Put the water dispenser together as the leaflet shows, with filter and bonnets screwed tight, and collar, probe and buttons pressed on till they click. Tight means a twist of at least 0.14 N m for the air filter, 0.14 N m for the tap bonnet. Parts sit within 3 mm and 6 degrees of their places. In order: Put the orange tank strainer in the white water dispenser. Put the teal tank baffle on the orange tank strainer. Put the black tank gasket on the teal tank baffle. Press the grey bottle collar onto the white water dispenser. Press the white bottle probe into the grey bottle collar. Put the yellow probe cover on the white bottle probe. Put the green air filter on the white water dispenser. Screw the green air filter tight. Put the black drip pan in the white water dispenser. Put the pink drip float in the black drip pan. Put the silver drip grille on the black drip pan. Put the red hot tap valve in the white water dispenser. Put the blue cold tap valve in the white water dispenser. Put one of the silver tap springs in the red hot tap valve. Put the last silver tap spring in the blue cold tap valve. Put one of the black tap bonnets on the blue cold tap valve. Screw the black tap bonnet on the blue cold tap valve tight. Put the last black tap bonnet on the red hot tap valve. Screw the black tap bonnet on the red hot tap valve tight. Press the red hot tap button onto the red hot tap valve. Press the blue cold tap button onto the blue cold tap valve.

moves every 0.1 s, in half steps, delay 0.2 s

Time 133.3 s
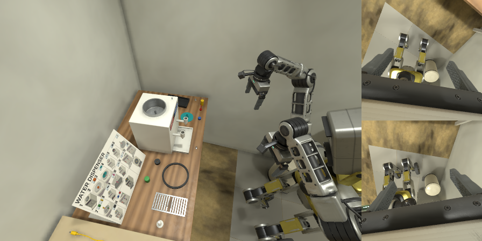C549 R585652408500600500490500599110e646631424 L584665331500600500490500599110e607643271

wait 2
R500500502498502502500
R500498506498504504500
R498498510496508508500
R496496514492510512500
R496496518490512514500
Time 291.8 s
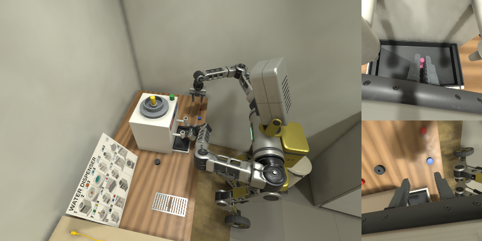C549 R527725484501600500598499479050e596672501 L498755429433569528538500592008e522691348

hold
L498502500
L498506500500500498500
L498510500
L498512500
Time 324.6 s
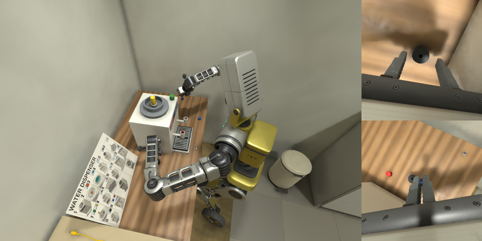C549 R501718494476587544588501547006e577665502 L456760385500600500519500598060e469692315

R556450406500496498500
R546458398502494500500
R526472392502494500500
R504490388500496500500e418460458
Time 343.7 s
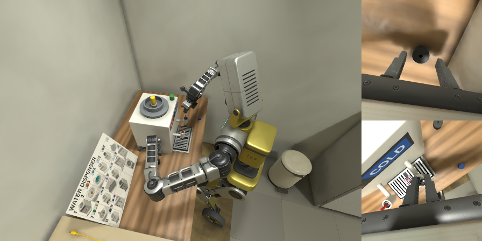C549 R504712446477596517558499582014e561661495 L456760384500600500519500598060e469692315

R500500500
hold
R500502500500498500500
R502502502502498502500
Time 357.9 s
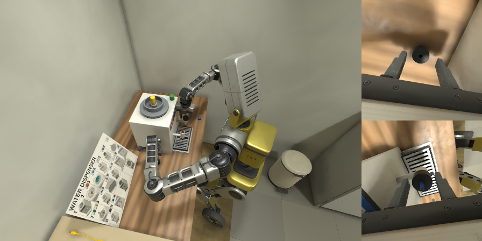C549 R504725442501600500595499469046e556667493 L456760385500600500519500598060e469692314

R500502500500410500500
R500500500500408500500
R500498500498408500500
R500500500500406498500
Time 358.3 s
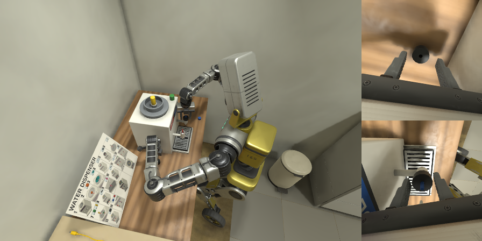C549 R504725443501600501599499515047e555668493 L456760385500600500519500598060e469692314

R500502500500406498500e498502500
R500500500500408500500
R500500500500408500500
R500500500498408500500
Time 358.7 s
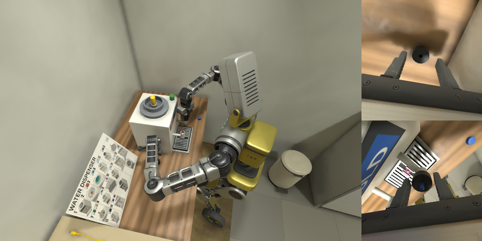C549 R504725443501600501565499576047e555670493 L456760385500600500519500598060e469692315

R500500500498408500500
R502500500500406500500
R500500500500406500500
R498500500500414498482e498496498
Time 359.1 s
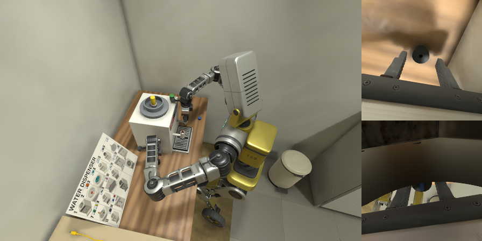C549 R504725443500600500500500600047e556671493 L456760385500600500519500598060e469692315

R500500500500448498500
R500500500500488500500
R500498502500538502500
R500498502502576500500
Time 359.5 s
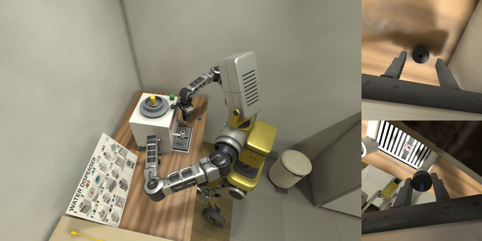C549 R504725442501600500445500583038e555672493 L456760384500600500519500598060e469692314

R500500502502592500500
R500500502502594500500
R500500502502594500500
R500500502502594500500
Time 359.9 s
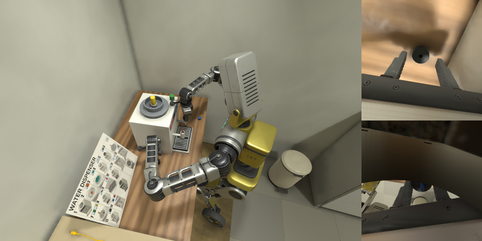C549 R504725442501600500488500599038e555671493 L456760385500600500519500598060e469692314

R500498500502594500500
R500498500504594500500e498488498
R500498500504592500500
R500500500502592500500
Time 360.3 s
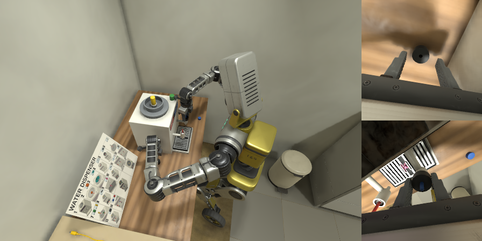C549 R504725443501600499556500583038e556671493 L456760385500600500519500598060e469692315

R500500500500594500500
R500500500500594500500e500490498
R498500500502592500500
R498500500502586500500
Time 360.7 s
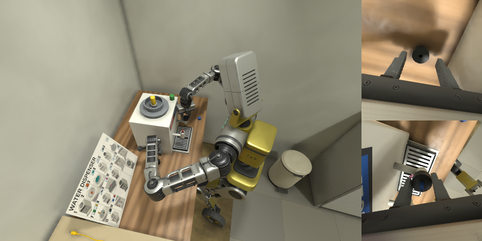C549 R504725443500600500597500526038e556669493 L456760385500600500519500598060e469692315

R498498500500554500500
hold
R498498500500504500500
hold
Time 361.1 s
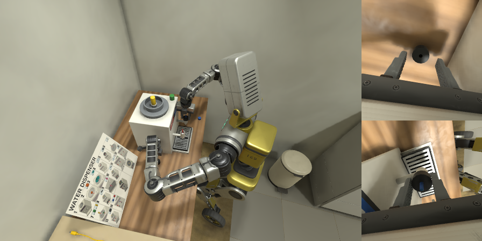C549 R505725443501600501595499468038e556668493 L456760385500600500519500598060e469692315

hold
R498498500500498500514
R498498500500490500509
R500500498500458500500
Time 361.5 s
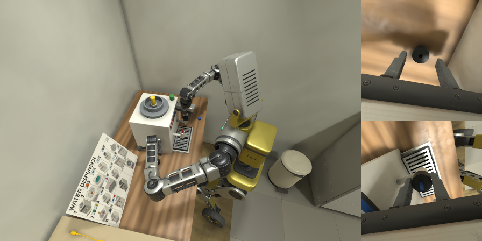C549 R505725443501600501594500466042e556668493 L456760385500600500519500598060e469692315

R500502498498424500500
R500502500498408498500e500500500
R500500502500408500505
R500498500500408500500
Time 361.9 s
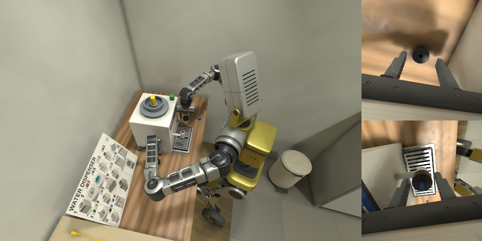C549 R504725442500600500600500497052e555669493 L456760385500600500519500598060e469692315

R500500500500408500500
R500500500500408500500
R502500500500406498500
R500500500500406498500
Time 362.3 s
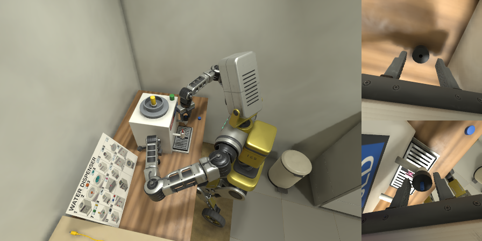C549 R504725443500600501578500563047e556669493 L456760385500600500519500598060e469692315

R498500500498408500500
R500500500498408500500
R502502500500408500500e500500500
R500500500500408500500
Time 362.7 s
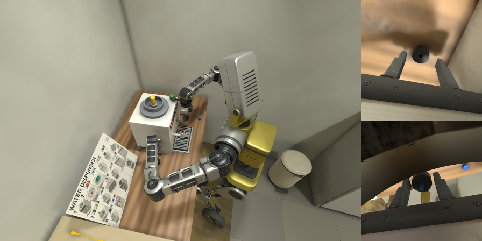C549 R504725443500600500509500600047e555672493 L456760385500600500519500598060e469692315

R500500500500414500482
R500500500500446500500
R500500500500488500500
R500500500500538500500
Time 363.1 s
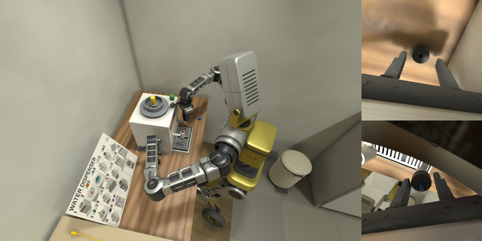C549 R504725443500600500451500587047e555672493 L456760385500600500519500598060e469692315

R498500502502576500500
R498500502502590500500
R498500502502594500500e502488500
R498500502502594500500
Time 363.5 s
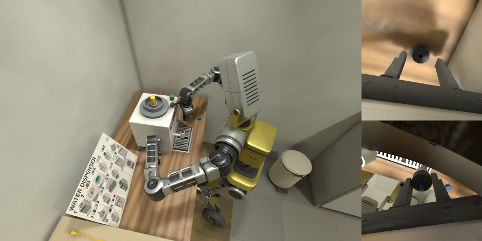C549 R504725442501600500471500596038e555672493 L456760385500600500519500598060e469692315

R498500502502594500500
R498500502502594502500
R498500500502594500500
R498500500502594500500
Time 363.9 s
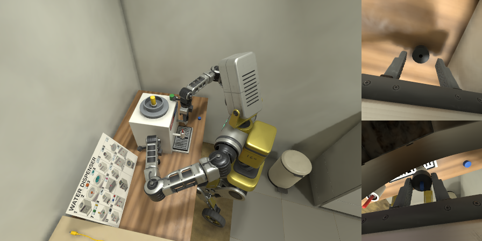C549 R504725442501600500540500591038e556671493 L456760385500600500519500598060e469693314

R498500500502594500500
R498500500502594500500e498490498
R498500500502594500500
R498500500502592500500
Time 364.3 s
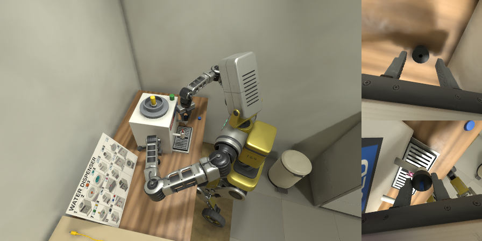C549 R504725443501600500591500542038e556670493 L456759385500600500519500598060e469693314

R498500500502586500514
R498500500500554500509
R498500500500510500500
R500500500500462500500e500498500
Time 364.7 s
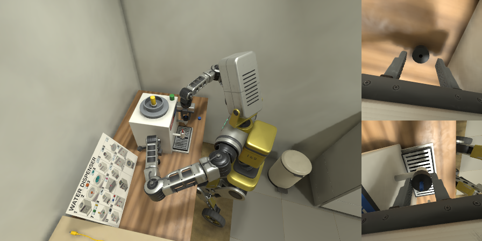C549 R504725443500600501597500475045e556668493 L456760385500600500519500598060e469692315

R502500500500424500500
R502500500500410500500
R500500500500408498500
R498500500500408498500
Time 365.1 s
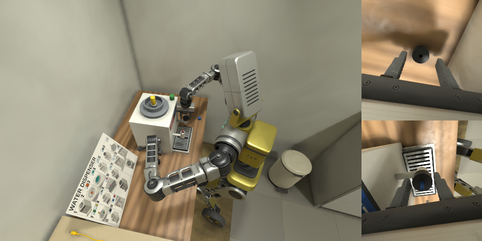C549 R504725443500600500600500497047e556668493 L456759385500600500519500598060e469692315

R500500500500406500500
R500500500498406500500e500502500
R500500500498408500500
R500500500500408500500
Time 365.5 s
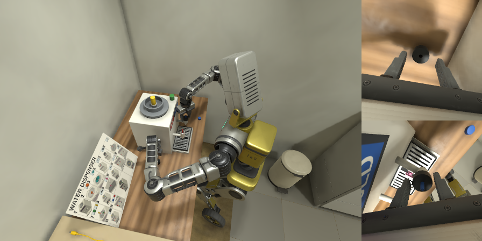C549 R504725443501600501578499563047e555670493 L456760385500600500519500598060e469692315

R500500500500408500500
R500500500500408498500
R500500500500406498500
R500500500500406500500e498500498
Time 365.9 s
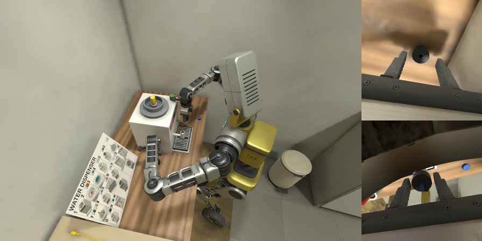C549 R504725443500600500518500598047e555671493 L456760385500600500519500598060e469692315

R500500500500414500481
R500500500500448500500
R500500500500488500500
R500500502500536500500
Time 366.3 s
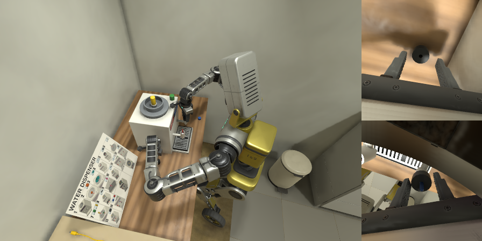C549 R504725443501600501451500587040e555672493 L456760385500600500519500598060e469692315

R500500502500576500500
R500500502500592500500
R500500502502594500500e502488500
R500500500502594500500
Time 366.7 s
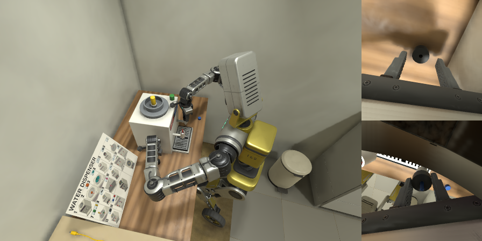C549 R504725442501600500471500596037e555672493 L456760385500600500519500598060e469692315

R500500500502594502500
R500500500502592502500
R500500500502592500500
R500500500502594500500
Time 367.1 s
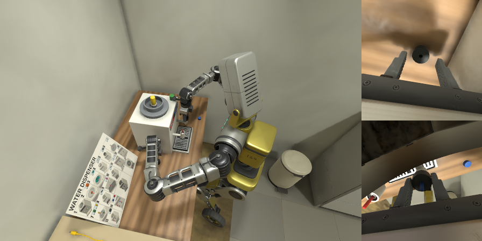C549 R504725443501600500541500591037e556670493 L456760385500600500519500598060e469693315

R500500500502594500500
R498500500502594500500e498490498
R498500500500592500500
R498500500500592500500
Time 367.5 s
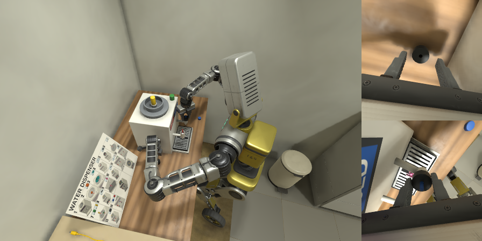C549 R504725443500600500591500542037e556670493 L456760385500600500519500598060e469693315

R498500500502588500500
R498500500500554500500
R498500500500518500500
hold
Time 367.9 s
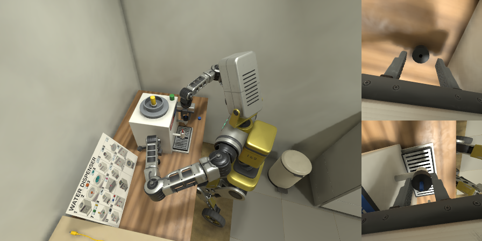C549 R505725443500600501597500475037e556668493 L456760385500600500519500598060e469692315

hold
R498500500500498500515
R498500500500492500510
R498500500500458500500
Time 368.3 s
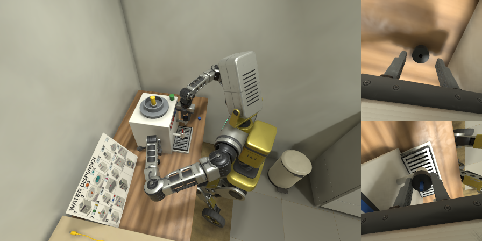C549 R505725443500600500594500467037e556668493 L456760385500600500519500598060e469692315

R500500500500424498500e500498500
R500500500500410498500
R500500500498406500500
R500500500498406500500
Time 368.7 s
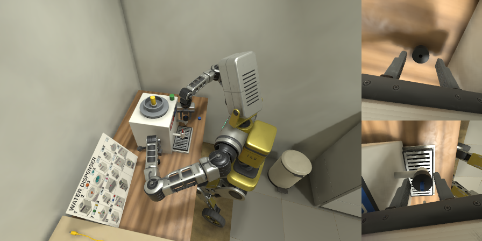C549 R504725443501600501600499505047e555668493 L456760385500600500519500598060e469692315

R500500500500408500500
R500502500500408500500
R502500500500408498500
R500500500500408498500e500496500
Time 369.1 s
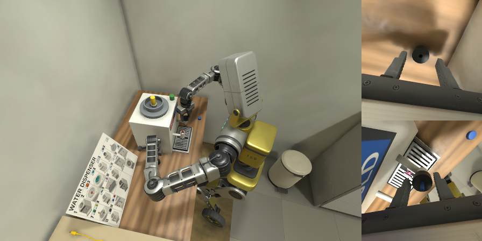C549 R504725443500600500572500569047e556670493 L456760385500600500519500598060e469692315

R500500498500406500500
R500500500500406500500
R500500500500408500500
R500500500498408500500
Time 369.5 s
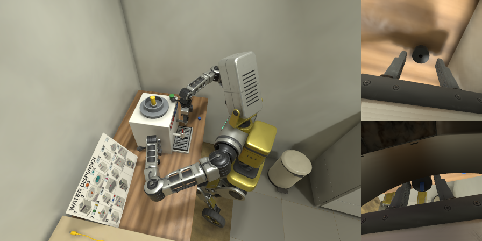C549 R504725442501600501509499600047e555670493 L456760385500600500519500598060e469692315

R500500500498414498481
R500500500500446500500
R500500502502488500500
R500500502500538500500
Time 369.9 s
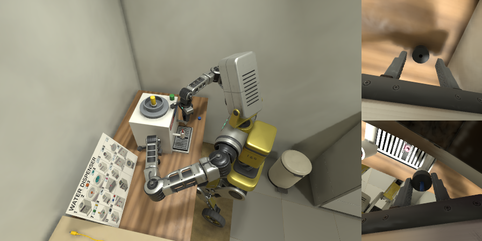C549 R504725442501600500447500585038e555672493 L456760385500600500519500598060e469692315

R500500502502576500500
R500500502502592500500e500492500
R500500502502594500500
R500500502502592502500
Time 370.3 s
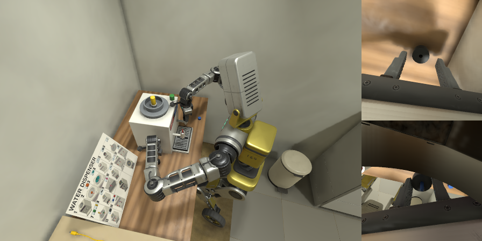C549 R504725442501600500479500598038e555672493 L456760385500600500519500598060e469692314

R500500500502594500500
R500500500502594500500e500486498
R500500500502592500500
R500500500502592500500
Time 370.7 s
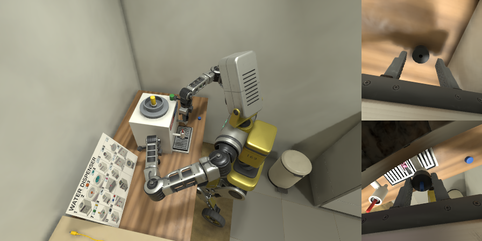C549 R504725443500600500556500583038e556670493 L456760385500600500519500598060e469692315

R500500500502594500500
R498500500502594500500
R498500500502594500500
R498500500500594500500
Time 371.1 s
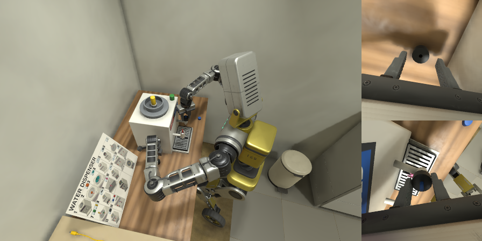C549 R504725443500600500594500534038e556669493 L456760385500600500519500598060e469692315

R498500500500586500514
R498500500500552500509
R500500500500510500500e500490498
R500500500500462500500
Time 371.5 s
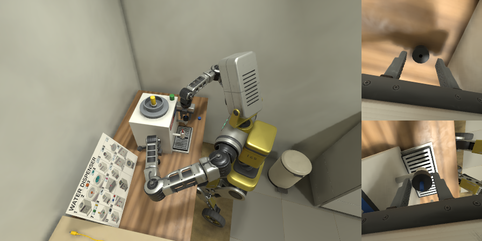C549 R504725443501600500595500470052e556669493 L456760385500600500519500598060e469692315

R500500500500424500500
R500500500500410498500
R502500500500408498500
R500500500498406500500
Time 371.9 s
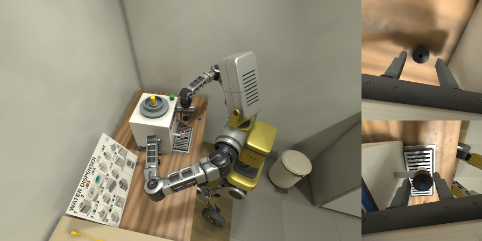C549 R504725443501600501600499505047e556668493 L456760385500600500519500598060e469692315

R500500500498406500500
R500500500500408500500
R500500500500408500500e500500500
R500500500500406500500
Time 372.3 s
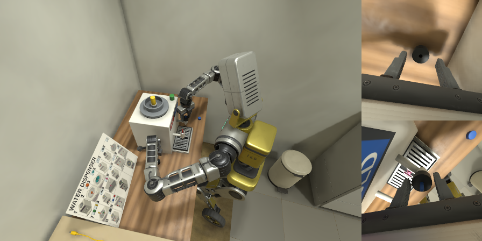C549 R504725443501600500572499569047e556670493 L456760385500600500519500598060e469692315

R500500500500408500500
R500500500500408498500
R500500500500408498500
R500500500500408500500
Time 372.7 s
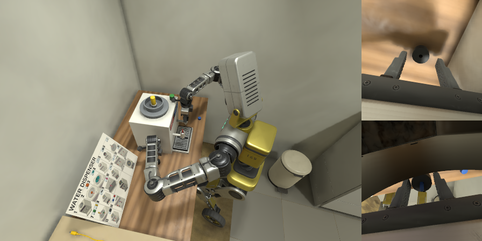C549 R504725443500600501510499600047e555671493 L456760385500600500519500598060e469692315

R500500500498414500482
R500500500500446500500
R498500502500488500500
R500500502500536500500e502488500
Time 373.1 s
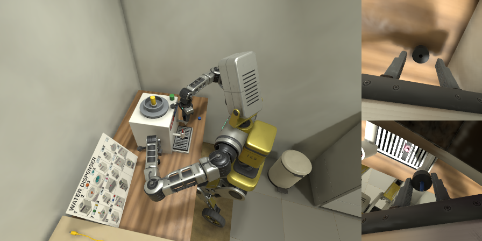C549 R504725442501600500447500585038e555673493 L456760384500600500519500598060e469692315

R500500502502576500500
R500500502502592500500
R500500502502596500500
R500500502502594500500
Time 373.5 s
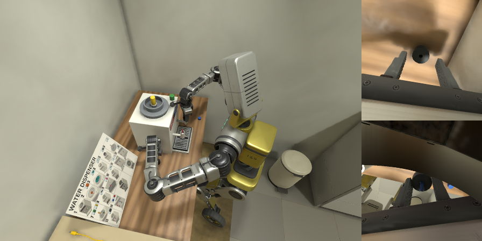C549 R504725442501600500479500598038e555671493 L456760385500600500519500598060e469692315

R500500502502594500500
R500500500502594500500
R500500500502592500500
R500500500502592500500e500486498
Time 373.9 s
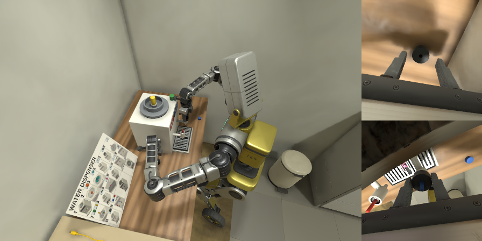C549 R504725443501600500549500587038e556671493 L456760385500600500519500598060e469692315

R500500500502594500500
R498500500502594500500
R498500500502594500500
R498500500502594500500
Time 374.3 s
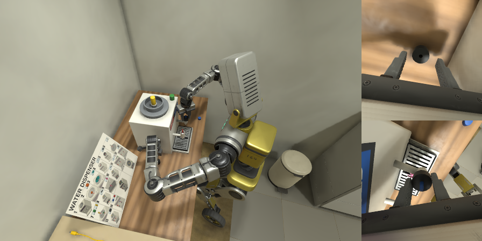C549 R504725443500600500594500534038e556669493 L456760385500600500519500598060e469692315

R498500500500586500500
R498500500500552500500
R498500500500518500500
hold
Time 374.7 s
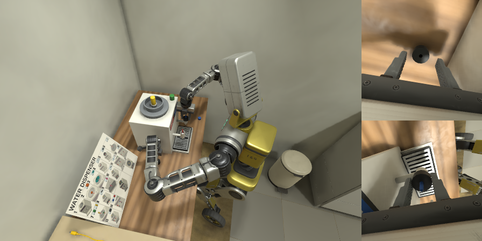C549 R505725443500600501595500470038e556668493 L456760385500600500519500598060e469692315

hold
R498500500500498500514
R498500500500492500509
R498500500500458500500
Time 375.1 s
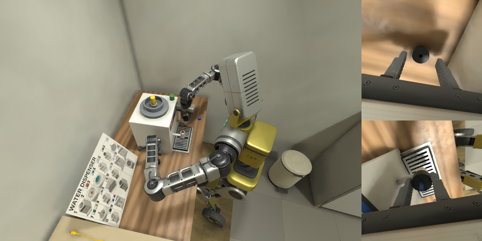C549 R505725443501600501594500467038e556668493 L456760385500600500519500598060e469692314

R500500500500424500500
R500500500498410498500
R500500500498408498500e500500500
R500502500500406500500
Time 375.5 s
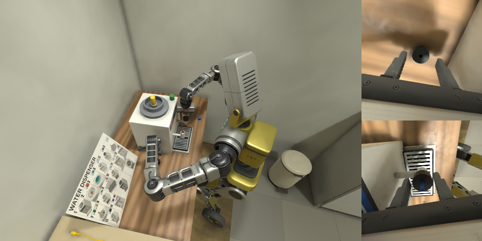C549 R504725443500600501600500505047e555669493 L456760385500600500519500598060e469692314

R502500498500406500500
R502500500500408500500
R500500500500408500500
R500500500500408498500
